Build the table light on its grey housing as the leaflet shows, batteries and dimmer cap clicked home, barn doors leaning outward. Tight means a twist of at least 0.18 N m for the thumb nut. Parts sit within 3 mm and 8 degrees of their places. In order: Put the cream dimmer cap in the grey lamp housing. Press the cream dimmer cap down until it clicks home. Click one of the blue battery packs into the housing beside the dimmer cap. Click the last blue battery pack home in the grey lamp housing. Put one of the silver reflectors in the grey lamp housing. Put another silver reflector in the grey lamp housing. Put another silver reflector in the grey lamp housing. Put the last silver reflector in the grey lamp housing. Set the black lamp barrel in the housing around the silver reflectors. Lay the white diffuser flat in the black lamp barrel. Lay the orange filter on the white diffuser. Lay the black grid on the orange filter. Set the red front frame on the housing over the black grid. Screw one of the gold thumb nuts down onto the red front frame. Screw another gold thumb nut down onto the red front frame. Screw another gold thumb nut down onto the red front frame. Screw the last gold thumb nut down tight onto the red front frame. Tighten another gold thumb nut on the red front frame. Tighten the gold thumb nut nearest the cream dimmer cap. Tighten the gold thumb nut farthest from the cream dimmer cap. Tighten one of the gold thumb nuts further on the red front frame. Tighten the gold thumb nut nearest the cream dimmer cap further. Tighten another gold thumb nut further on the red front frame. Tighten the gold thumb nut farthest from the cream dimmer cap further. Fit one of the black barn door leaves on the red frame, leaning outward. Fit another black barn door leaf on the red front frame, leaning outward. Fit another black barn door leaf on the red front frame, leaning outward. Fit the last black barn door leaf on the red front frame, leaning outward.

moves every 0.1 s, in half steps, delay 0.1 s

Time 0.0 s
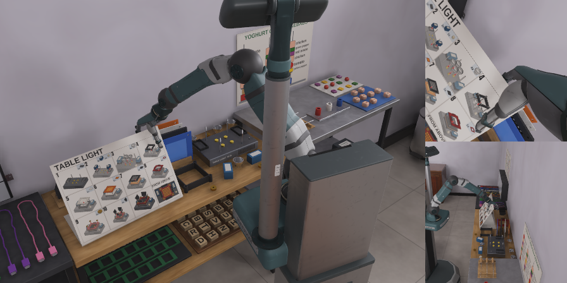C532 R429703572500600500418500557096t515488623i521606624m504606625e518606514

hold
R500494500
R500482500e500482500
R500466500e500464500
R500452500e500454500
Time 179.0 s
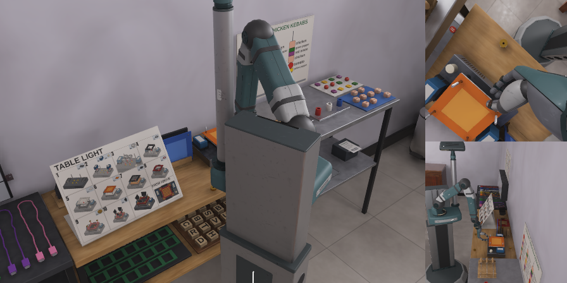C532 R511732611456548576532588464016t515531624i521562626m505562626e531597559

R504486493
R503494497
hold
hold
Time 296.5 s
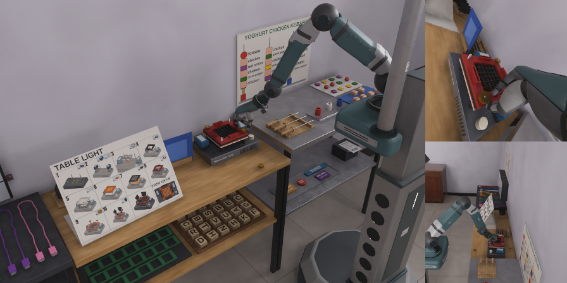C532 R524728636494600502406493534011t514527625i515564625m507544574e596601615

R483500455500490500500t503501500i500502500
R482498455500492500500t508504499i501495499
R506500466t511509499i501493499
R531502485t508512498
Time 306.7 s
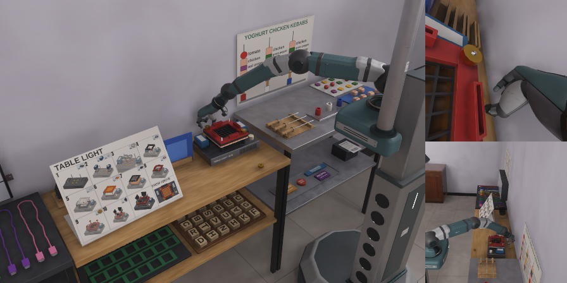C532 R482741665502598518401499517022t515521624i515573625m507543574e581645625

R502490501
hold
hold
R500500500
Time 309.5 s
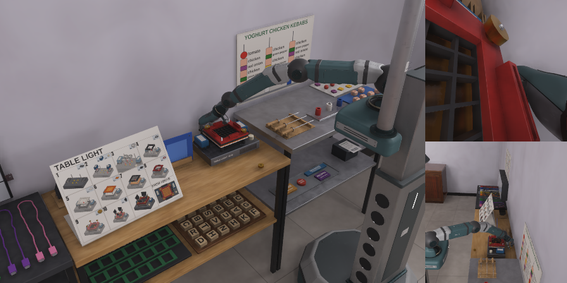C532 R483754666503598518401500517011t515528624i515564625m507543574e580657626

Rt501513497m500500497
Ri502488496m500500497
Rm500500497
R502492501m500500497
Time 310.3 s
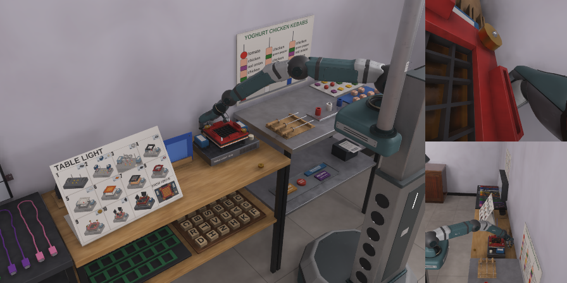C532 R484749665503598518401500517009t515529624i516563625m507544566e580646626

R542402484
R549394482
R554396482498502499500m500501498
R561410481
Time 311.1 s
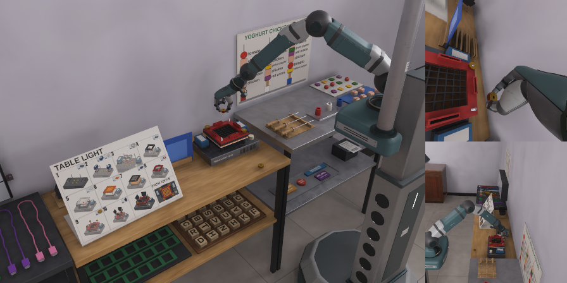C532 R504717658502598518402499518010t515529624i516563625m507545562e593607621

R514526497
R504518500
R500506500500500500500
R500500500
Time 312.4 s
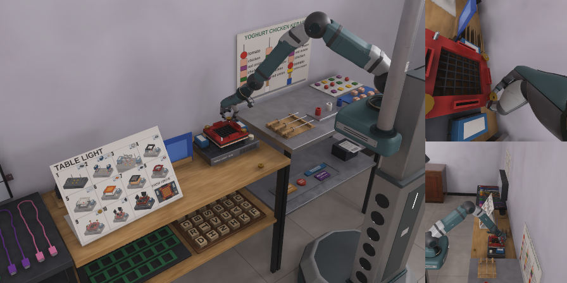C532 R509727657500598520401496516010t515529624i516563625m507545562e592610621

R500502500t502513497
R500502500
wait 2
Rt501507498i501494498
Rt500499500i500499500
R498502490498498495500i500501500
R493500475495496487500
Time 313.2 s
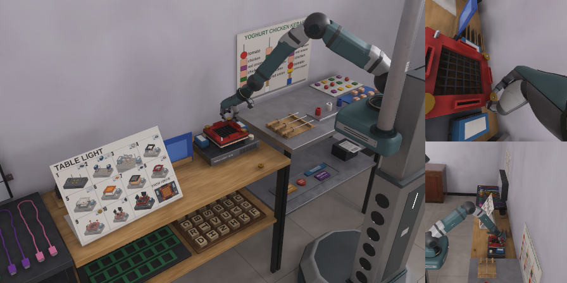C532 R509728657500598520401496516011t515528624i516564625m507545562e592611622

R500500470495496487500
R516498479m500500502
R520498500498502499500i500501500m500499506
R511500525498506499500t502496501
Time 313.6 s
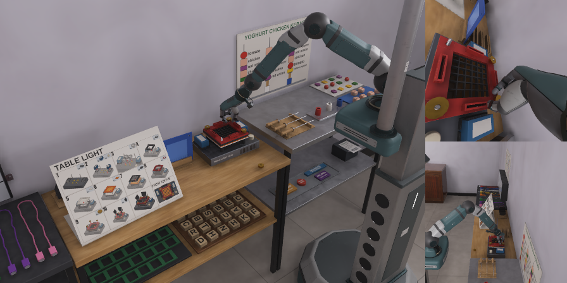C532 R510728652506598517401503514007t513532623i516564625m507545564e591610620

R508502541500508500500t502494501m500499503
R512502551500508500500i499499500m500500501
R504502550500508500500t500499500
R477500533t500501500i500492499
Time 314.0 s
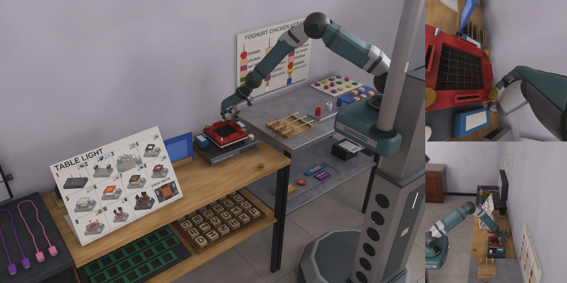C532 R512728660507598516402504520014t515527624i515568626m507544568e592611624

R461498505500498500500m500500502
R474500474500494500500i500499500
R492500459500494500500i500501500m499500502
R490498454499492502500m499500502
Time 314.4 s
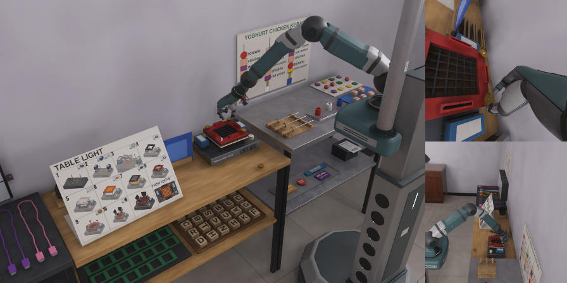C532 R507728659507598516402504518015t510523625i516564625m507543570e590614623

R497498457t507507499m500500502
R525498472t506510499m500500502
R539502491500502500500t504509499i500503501
R523502521500506500500t500501500
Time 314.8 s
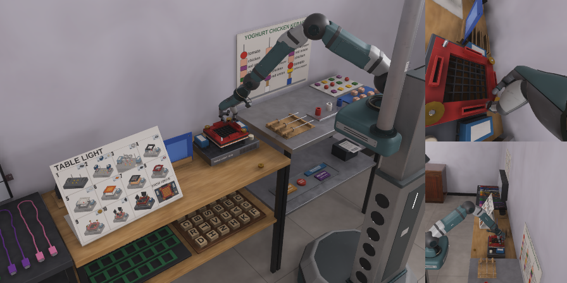C532 R509728652506598517401503515008t515531624i516565625m506543572e591611620

R512502542498508499500
R514500552498510499500t499495501
R506502546498508499500i499495499
R477502533
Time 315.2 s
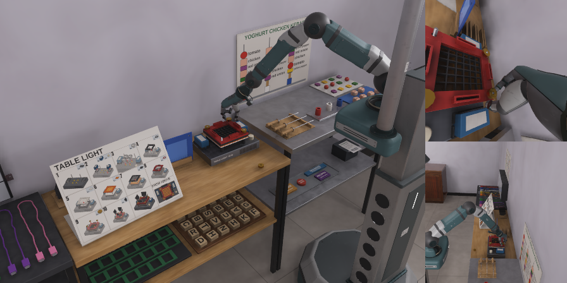C532 R512728660507599515402504521012t516528624i515568626m506543572e592611624

R460500506500498500500m500500501
R474500474500494500500i500499500
R491498457500492500500
R490496452499492502500i500501500m500500501
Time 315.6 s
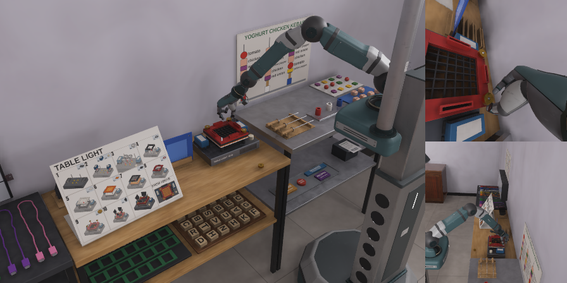C532 R507728659508599515402505519016t510523625i515565625m506543573e590614623

R499498458t507507499
R525498472t506510499
R539502491500502500500t503509498i500501500
R523500521500506500500t500502499
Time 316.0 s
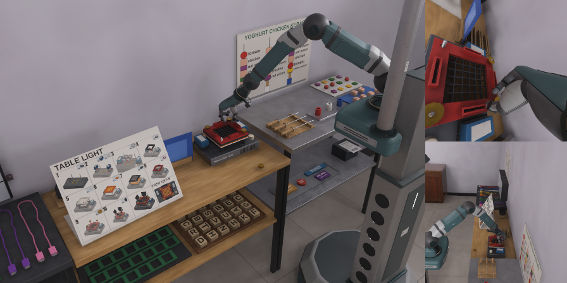C532 R509728652506599516401503516009t515531624i515566625m506543574e591611620

R513502541498508499500t500496501
R514502552500510500500t500495501
R506502546t499497501
R477500533i500494499
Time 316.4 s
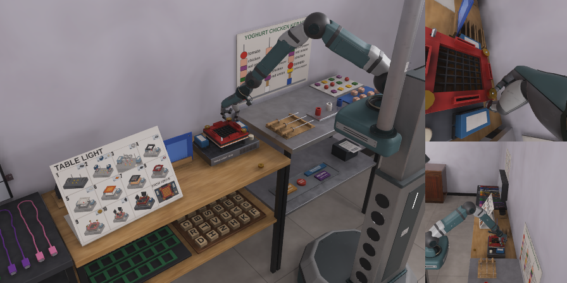C532 R512728660507599515402504522012t516528624i515568625m506543574e592611624

R463498505500498500500
R476500474500496500500i500499500
R490500458500494500500
R488498453500492500500t505503500
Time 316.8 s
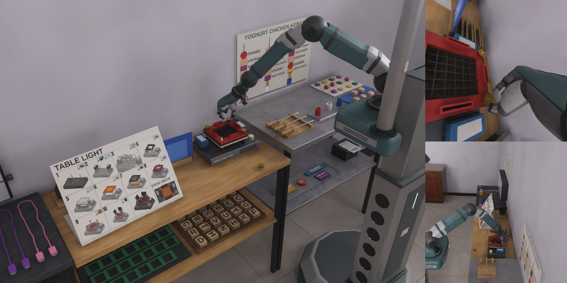C532 R507728659507599515402504520015t510524625i515566625m506543574e590614623

R497498457t507507499
R526498470t507510499
R540500489500502500500t504509498
R524500519500506500500t501503499
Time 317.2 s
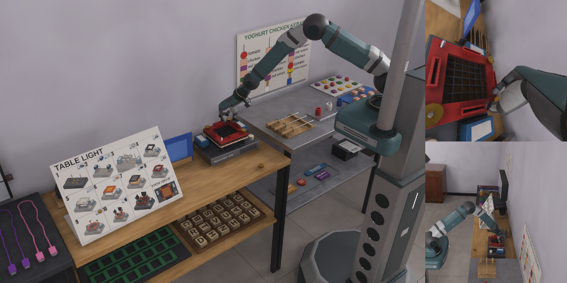C532 R509728652506599515402504517009t515530624i515565625m506543574e591611620

R513502541498508499500t501496501
R514502552500510500500t499495501
R508504547500508500500
R478502534i500494499
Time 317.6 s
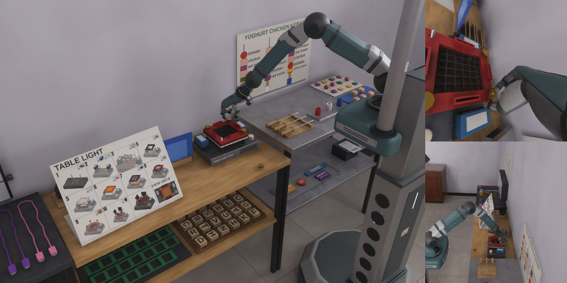C532 R512728660507599514403504523012t516528624i515568626m506543574e592611624

R462500507500500500500
R474500475500496500500i500499500
R491498457500492500500
R489496451500492500500i500501500
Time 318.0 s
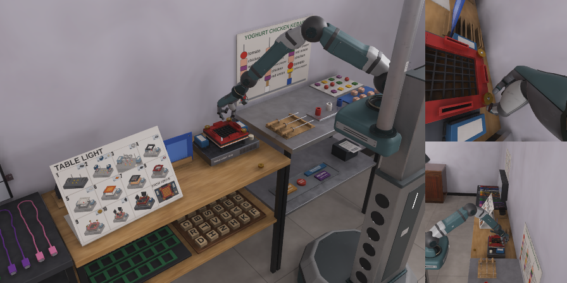C532 R507729659507599514402504521015t510524624i515565625m506543574e590614624

R497498457t507506500
R525500472t506510499
R539500491500502500500t503508499
R522498519500506500500t500502500
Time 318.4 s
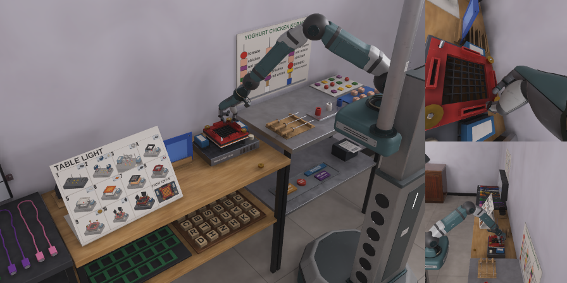C532 R509728652506599514402504519009t515531624i515566625m506543574e591611620

R513502541500508500500
R517502551500510500500t499496501
R508502545i499496499
R477500532i499494499
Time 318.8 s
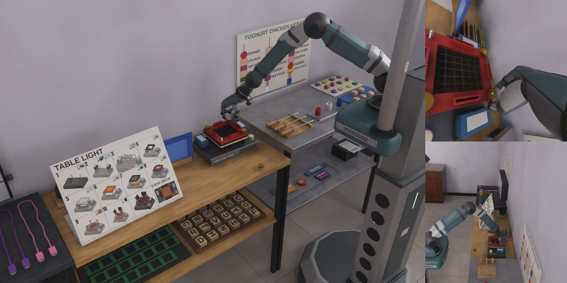C532 R512728659507599513403504524012t516529624i515570626m506543574e592611623

R460500506500498500500i500497500
R474502475500496500500i500499500
R490498458500494500500
R489496451500492500500
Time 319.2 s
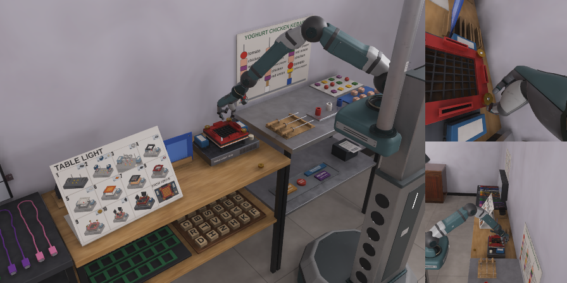C532 R507728658507599513402504522017t509522625i515566625m506543574e590614623

R497498457t508506499
R525500472t507510498
R539502491500502500500t504509498
R525500518500506500500t500502500
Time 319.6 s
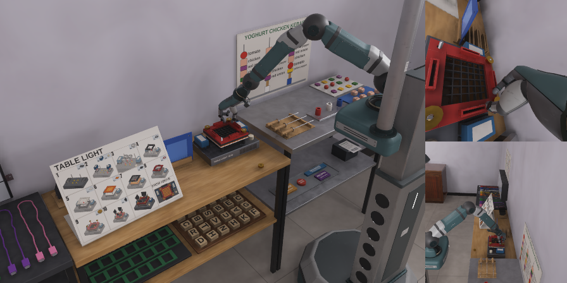C532 R509728652506599513402504520008t516531623i515565625m506543574e591611620

R515502540498508499500
R517502551500510500500t500495501
R508502547500508500500t499497501
R478500534i500494499
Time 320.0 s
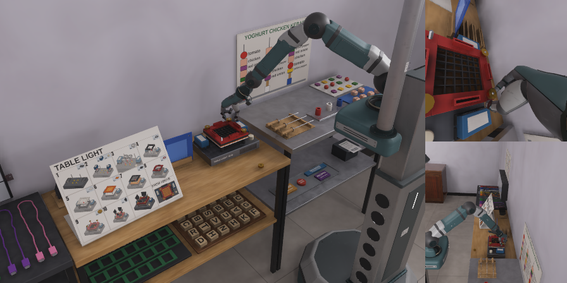C532 R512728660507599512403504525012t516528624i515568625m506543574e592611624

R461500518
R473502506500500500500i500499500
hold
hold
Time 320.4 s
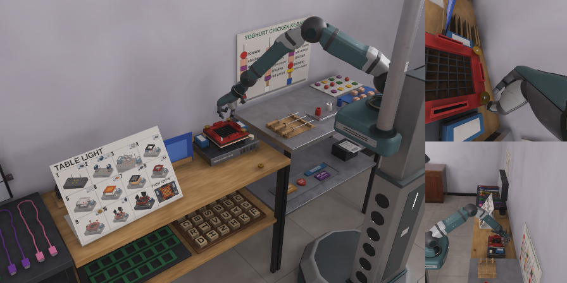C532 R506729663507599512403504525012t515527625i515566625m506543574e590615625

hold
R495500481500496500500
R492500464500494500500
R486500452500492500500
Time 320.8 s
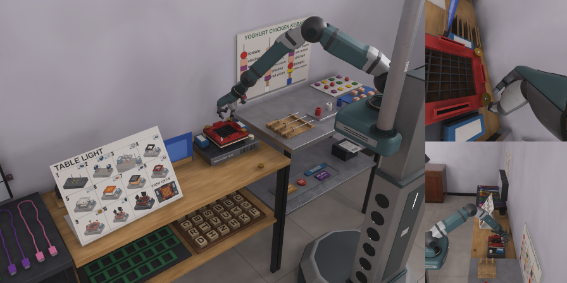C532 R506729660507599512403504524013t510526625i515566625m506543574e590615624

R483498453500494500500t508504499
R504498465t512510499
R531498485t509515498i500499500
R534500506498504499500t505510498i501496499
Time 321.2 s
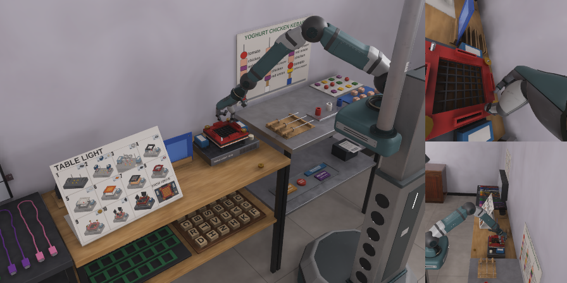C532 R507728653506599513402503521015t517528624i514573626m506543574e590612621

R522502525498506499500t500502500i502491499
R512502538500508500500t497498501
R509502539498508499500
R493500532t497498500
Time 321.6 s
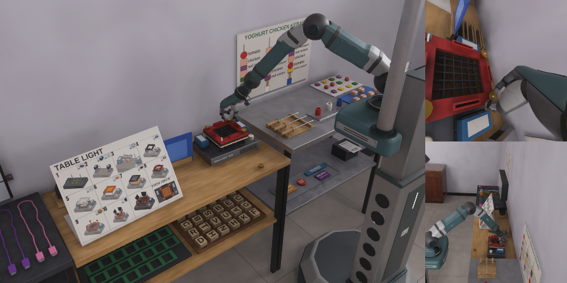C532 R510729659507599511403504526011t516529624i516566626m506543574e592612623

R470498518500500500500t499499500
R471500492500496500500i499500500
R485500469500494500500i499501500
R489498460499494502500
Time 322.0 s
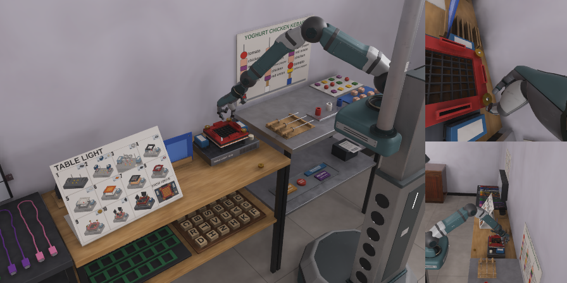C532 R506729660507599511403504525015t510524625i515565625m506543574e590615624

R489498460499494502500t509506500
R505498467t511511499
R527500483500500500500t509514498
R531500505500504500500t503508498
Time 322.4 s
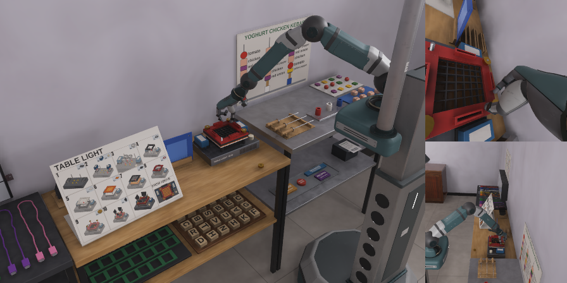C532 R507728654506599511403504522013t517529624i514571626m506543574e590612621

R520500524500506500500t499500500i502493499
R510502537500508500500t497497501i501497500
R509502539498508499500
R493500530i500498499
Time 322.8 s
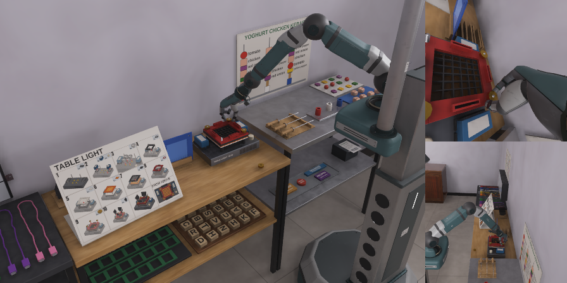C532 R510729658507599511404504526011t517528624i516567626m506543574e591612623

R470500518500500500500
R471500492500496500500i499501500
R484500471500494500500
R489498460500494500500
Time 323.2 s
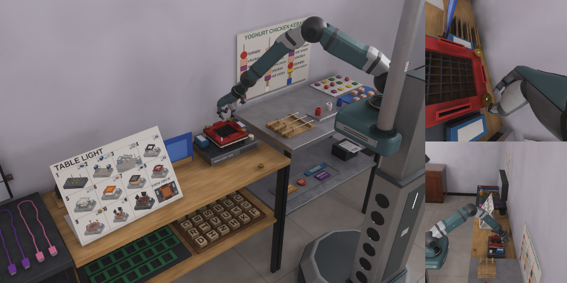C532 R506729660507599510404504526016t509523625i515566625m506543574e590615624

R488498458500494500500t509506499
R504498465t513510499
R525496478499500502500t516515499
R531500505500504500500t506508499
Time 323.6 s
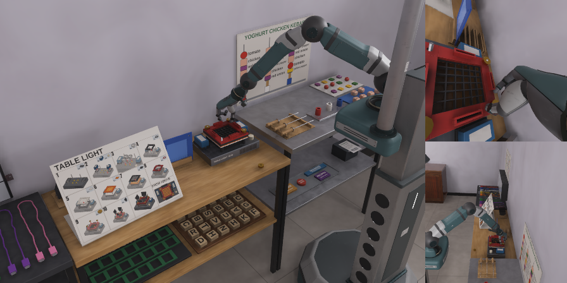C532 R506728654506599511403504523016t515527624i514572626m506543574e590613621

R522500525498506499500t499500500i502489498
R517500536498508499500t496497501i502487498
R513500536498508499500i502489498
R492500529i501495499
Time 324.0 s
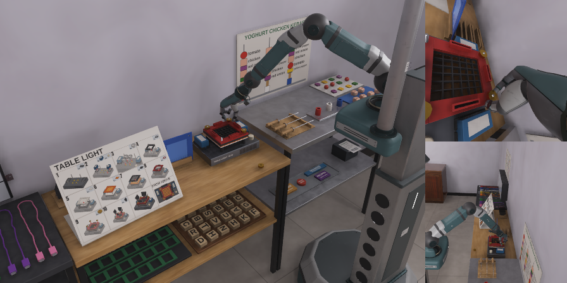C532 R510729658507599510404504527011t516529624i515567625m506543574e591612623

R471500516500500500500
R471500492500496500500i499503501
R484500471500494500500
R486498461499494502500i499503501
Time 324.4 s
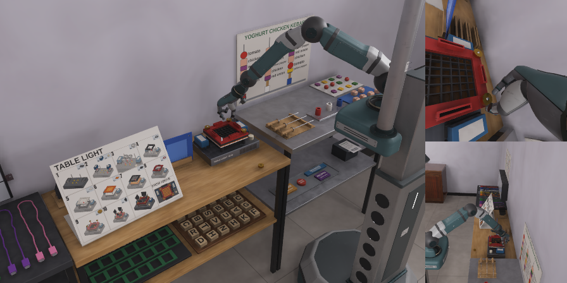C532 R506729660507599509404505527015t510523625i515564625m506543574e590615624

R487498459499494502500t508507499
R505498467t512510499i500501500
R525496478499500502500t514515498
R529500504500504500500t504507499
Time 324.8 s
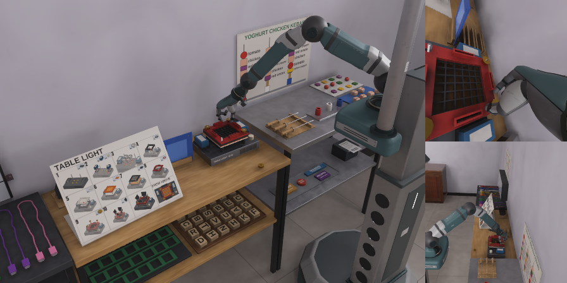C532 R506728654506599510403504524016t516526624i514572627m506543574e590613621

R522500525498506499500t499500500i502490498
R516500538498508499500t497497501i502493499
R510502537500508500500i500497499
R492500529500504500500i500497499
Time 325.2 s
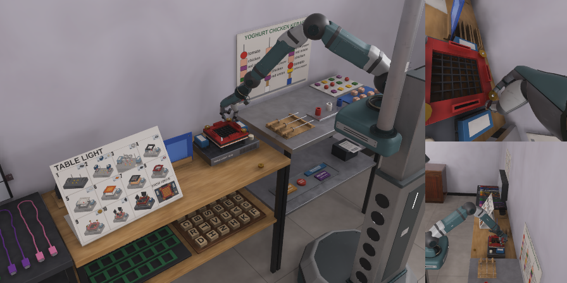C532 R510728658507599509404504529011t516529624i516567626m506543574e591612623

R471498516
R470500493500496500500t499500500i499500501
R484500471500494500500i500501501
R486498461500494500500
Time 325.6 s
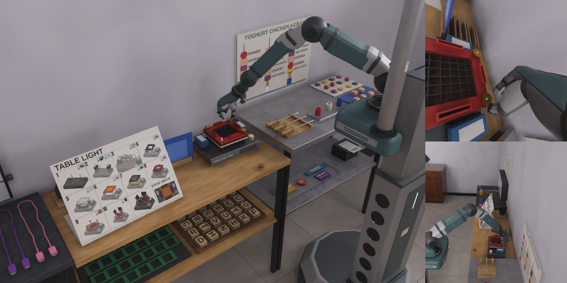C532 R506729660507599509404504528017t510522625i515565625m506543574e590615624

R487500459499494502500t508507499
R504498467t512510499
R525496478t514515499
R529500504500504500500t507512498
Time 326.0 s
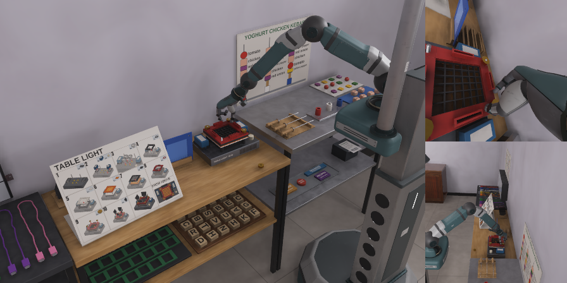C532 R506728654506599509403504525016t516526624i514572627m506543574e590613621

R522500525498506499500t500502500i502490498
R518502534498506499500t497497501i501490498
R511502535500506500500t496496501i500496499
R493500530t497497500i500495499
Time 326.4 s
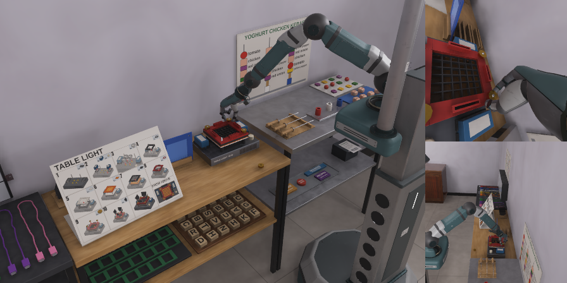C532 R510729659506599508405504529010t517529625i515566625m506543574e592612624

R470498518500500500500
R470498493500496500500i499501500
R482500470500494500500t500501500
R487498459500494500500t504504500i500502501
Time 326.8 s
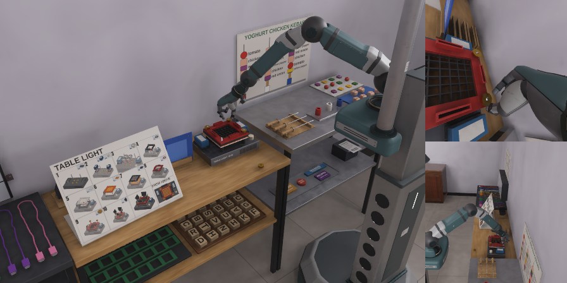C532 R506729660507599509404504529015t509523624i515564625m506543574e590615624

R487498459500494500500t510506500
R504498465t514510500i500501500
R524498480t514515499
R531500505500504500500i501496499
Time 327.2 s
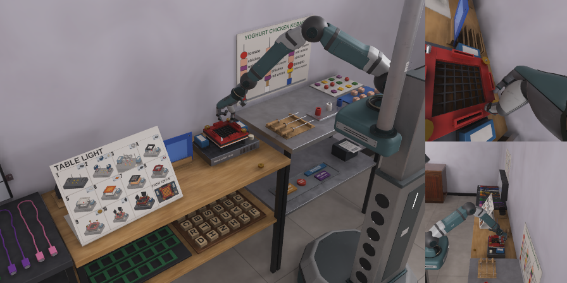C532 R506728653506599509403504525015t517526625i514571626m506543574e590613621

R522500525500506500500t498500500i501493499
R514500537500506500500t496497500
R512502538500506500500
R493500530
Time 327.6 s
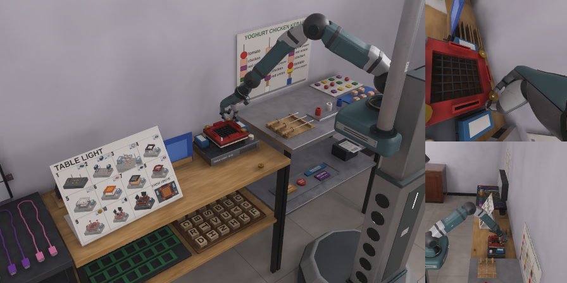C532 R510729659506599509404504529011t516528624i515566625m506543574e592612624

R470498519t499499500
R472500509
R488500503i500501500
R500498500500500500500t502502500
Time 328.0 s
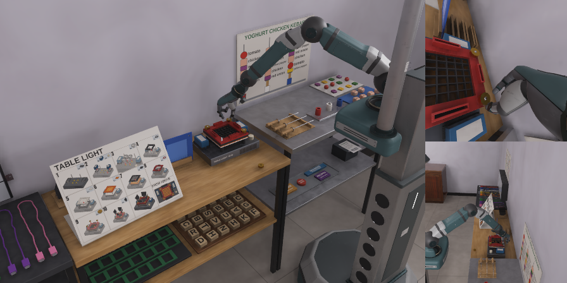C532 R506729662507599508405504530013t514526624i515565625m506543574e590615625

R500498500
Rt502503500
R499500497
R504498482500498500500t503503500
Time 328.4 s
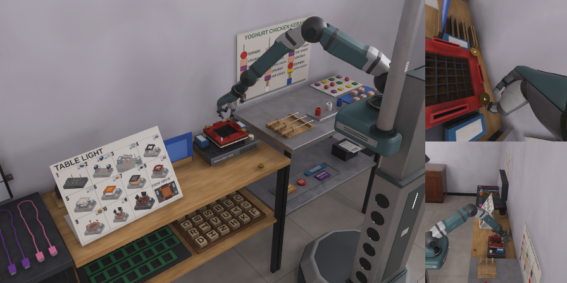C532 R506728662507599508405504530013t514526625i515566625m506543574e590615625

R504496465500496500500
R499496458500494500500t506502500
R493498456500494500500t512501500
R509500460t518502501
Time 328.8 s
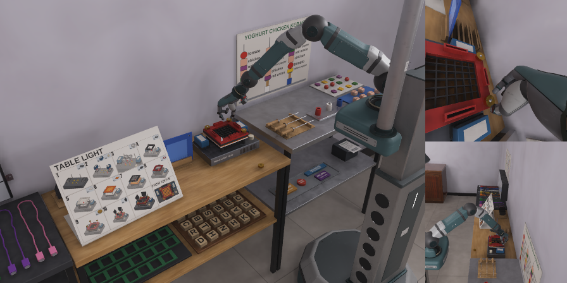C532 R507728656506599509403504526018t505522624i515566625m506543574e590613622

R527502477t518509499
R530502507500504500500t503503499
R521502531498506499500t499498500
R515502540499508497500t497494501
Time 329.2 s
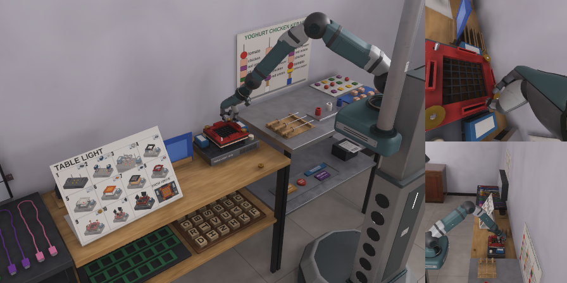C532 R510728654506599509404503527009t519531623i515568626m506543574e592610621

R515502541499508497500t497497501i500496500
R497502536500504500500i500493499
R473500521t498500500i500493499
R471500492500496500500t499500500i500498499
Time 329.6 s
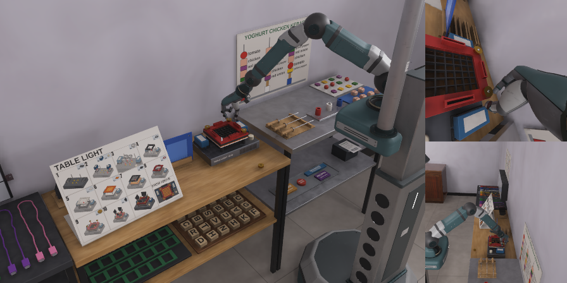C532 R510728661507599508405504530012t516527624i515566625m506543574e592612624

R482500470500494500500
R489498460500492500500t502502500i500501500
R489498460500494500500t505505500
R507500468t506508499
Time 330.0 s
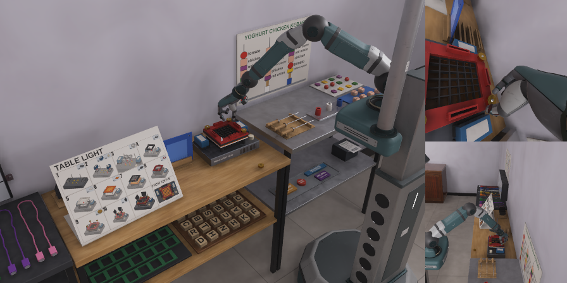C532 R506728655507599509403504526016t514523625i515565625m506543574e590613622

R531500483t504508499
R530500507500502500500t501502500
R517500527500506500500t499499500
R514502539500508500500t499497500
